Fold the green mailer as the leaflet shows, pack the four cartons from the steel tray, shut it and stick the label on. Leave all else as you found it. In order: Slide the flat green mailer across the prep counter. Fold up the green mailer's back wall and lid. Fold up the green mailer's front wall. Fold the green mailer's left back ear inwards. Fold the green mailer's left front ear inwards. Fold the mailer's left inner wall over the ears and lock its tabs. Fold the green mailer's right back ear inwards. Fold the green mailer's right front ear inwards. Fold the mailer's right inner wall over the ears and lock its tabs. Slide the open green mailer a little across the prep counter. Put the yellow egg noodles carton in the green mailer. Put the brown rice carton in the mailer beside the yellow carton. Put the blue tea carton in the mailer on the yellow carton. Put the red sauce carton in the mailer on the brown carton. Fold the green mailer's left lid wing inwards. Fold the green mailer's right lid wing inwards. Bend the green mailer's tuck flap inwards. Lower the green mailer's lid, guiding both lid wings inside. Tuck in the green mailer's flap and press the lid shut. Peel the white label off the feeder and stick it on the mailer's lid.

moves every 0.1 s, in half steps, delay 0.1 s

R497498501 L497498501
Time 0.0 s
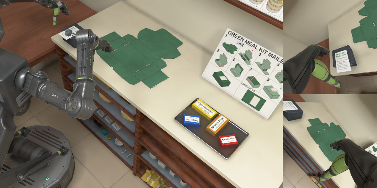C549 R460750525500600500545500589096t515488623i521606624m504606625r487607622l472604602e450734434 L400757607500600500455500411096t515512623i521394624m504394625r487393622l472396602e317728604

R497492501 L498494499
R497480501e500484500 L498482499e503482499
R498466499e499468497 L498466499e500466500
R498452499e500456500 L497452501e501456498
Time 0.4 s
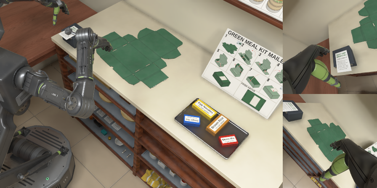C549 R460746525500600500545500589096t515488623i521606624m504606625r487607622l472604602e450730434 L400753607500600500455500411096t515512623i521394624m504394625r487393622l472396602e317724604

R497448501e501456503 L497448501e503456499
R497450501e501456503 L497450501e503454499
R497450501e500456500 L498452499e501454498
R497454501e500458500 L496454498e501458498
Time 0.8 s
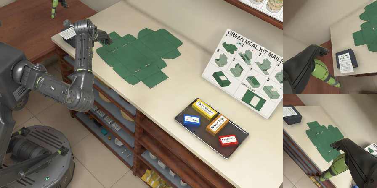C549 R460737525500600500545500589096t515488623i521606624m504606625r487607622l472604602e450722435 L400743607500600500455500411096t515512623i521394624m504394625r487393622l472396602e317717603

R496458498e500462500 L496458498e502460501
R496458498e501460498 L497460501e502458501
R497464501e499462497 L497466501e499460502
R497476501e499472497 L497476501e499472502
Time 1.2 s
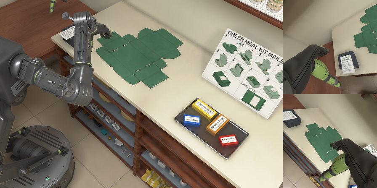C549 R460727525500600500545500589096t515488623i521606624m504606625r487607622l472604602e450711435 L400733607500600500455500411096t515512623i521394624m504394625r487393622l472396602e317705604

hold
hold
hold
hold
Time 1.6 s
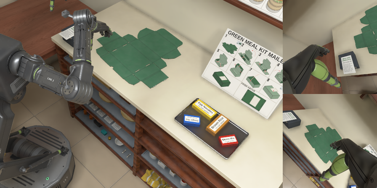C549 R460726526500600500545500589096t515488623i521606624m504606625r487607622l472604602e450710434 L400733608500600500455500411096t515512623i521394624m504394625r487393622l472396602e316704604

hold
B500498499
B499493496
L499498497 B498485492
B497476487
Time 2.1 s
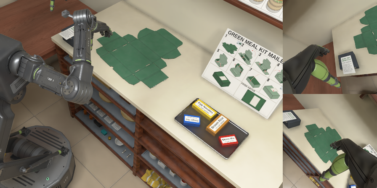C549 R461726524500600500546500589096t515488623i521606624m504606625r487607622l472604602e452710431 L402733606500600499454500411096t515512623i521394624m504394625r487393622l472396602e321704602

B496468483
B494461479
B493455476
B493450473
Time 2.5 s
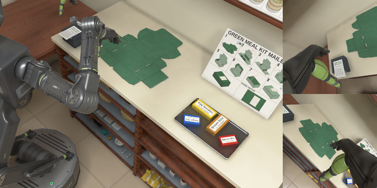C549 R475726508500600500551500586096t515488623i521606624m504606625r487607622l472604602e461710415 L421733594500600500449500414096t515512623i521394624m504394625r487393622l472396602e340704594

B492447471
B492444470
B492443470
B492444470
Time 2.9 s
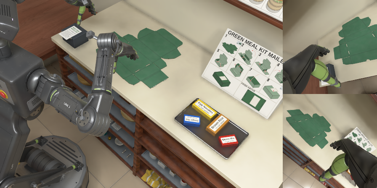C549 R495726482500600500558500582096t515488623i521606624m504606625r487607622l472604602e472710390 L448733572500600500442500419096t515512623i521394624m504394625r487393622l472396602e368704579

B491446470
B492449472
B493454475
B495459478
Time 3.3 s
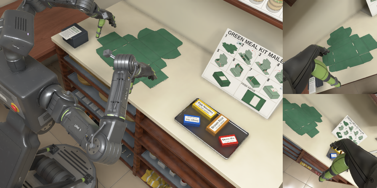C549 R511726455500600500565500576096t515488623i521606624m504606625r487607622l472604602e481709366 L473733548500600500435500424096t515512623i521394624m504394625r487393622l472396602e393704563

B496466482
B496473486
B497482490
B499491495
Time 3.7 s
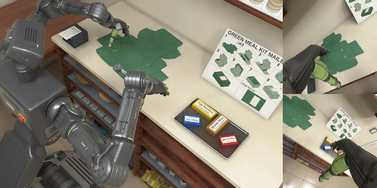C549 R520727439500600500568500573096t515488623i521606624m504606625r487607622l472604602e484709355 L486733535499600500432500427096t515512623i521394624m504394625r487393622l472396602e403704555

hold
hold
hold
hold
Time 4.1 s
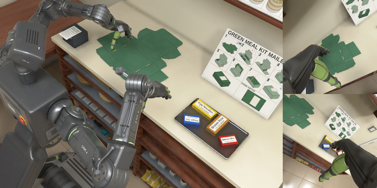C549 R520726437500600500569500572096t515488623i521606624m504606625r487607622l472604602e485709352 L487733533500600500431500428096t515512623i521394624m504394625r487393622l472396602e406704553

hold
hold
hold
hold
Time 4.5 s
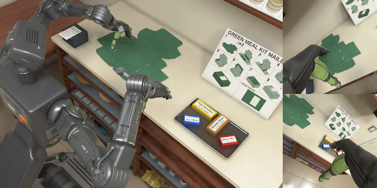C549 R521726436500600500569500572096t515488623i521606624m504606625r487607622l472604602e485710352 L488733532500600500431500428096t515512623i521394624m504394625r487393622l472396602e406704553

L496498501 E502501
E519505
E548513
E581522
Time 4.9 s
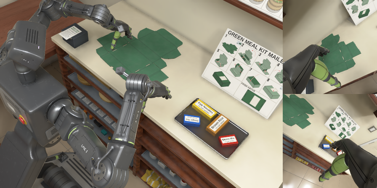C549 R521726437500600500569500572096t515488623i521606624m504606625r487607622l472604602e485710352 L488733532500600500431500428096t515512623i521394624m504394625r487393622l472396602e406704553

E606529
E613532
E601528
E571520
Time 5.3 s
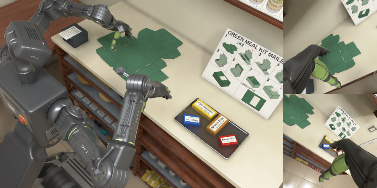C549 R521726437500600500569500572096t515488623i521606624m504606625r487607622l472604602e485710352 L488733532500600500431500428096t515512623i521394624m504394625r487393622l472396602e406704553

hold
hold
hold
hold
